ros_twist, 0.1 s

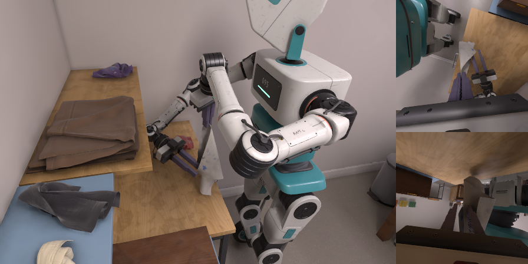R 382 18 889, -65 70 -31, -73 -68 0, 29. L 346 -3 1097, -6 -32 -95, 87 44 -20, 2. Base. Camera 546 756 1575, -18 -81 -55, -98 20 3

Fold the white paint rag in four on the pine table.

right_twist: {linear: {x: 0.013, y: 0.005, z: -0.002}, angular: {x: 0.00, y: 0.00, z: 0.00}}
right_gripper: {position: 0.029}
left_twist: {linear: {x: 0.000, y: 0.000, z: 0.000}, angular: {x: 0.00, y: 0.00, z: 0.00}}
left_gripper: {position: 0.005}
cmd_vel: {linear: {x: 0.000, y: 0.000}, angular: {z: 0.00}}
